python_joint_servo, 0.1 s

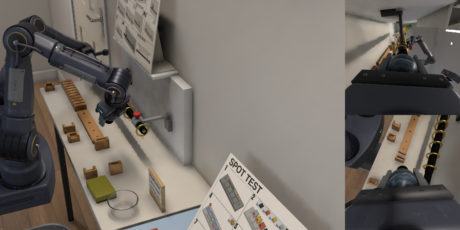R joints -62 27 -91 105 39 87 25, 374 -188 175, -3 57 -82, 89 40 24, 59. L joints 46 44 10 71 47 110 133, 460 331 149, 1 -100 0, -17 -1 99, 59. Torso joints 406. Base. Camera 31 -1609 954, 33 82 -47, 92 -38 -2
right.servo_j([-1.089, 0.474, -1.581, 1.839, 0.682, 1.520, 0.439])
right.gripper.move(0.059)
left.servo_j([0.804, 0.767, 0.183, 1.241, 0.827, 1.919, 2.320])
left.gripper.move(0.059)
torso.move(0.406)
base.move(0.000, 0.000, 0.000)

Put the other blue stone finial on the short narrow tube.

right.servo_j([-0.760, 0.460, -1.456, 1.773, 0.731, 1.663, 0.285])
right.gripper.move(0.050)
left.gripper.move(0.050)
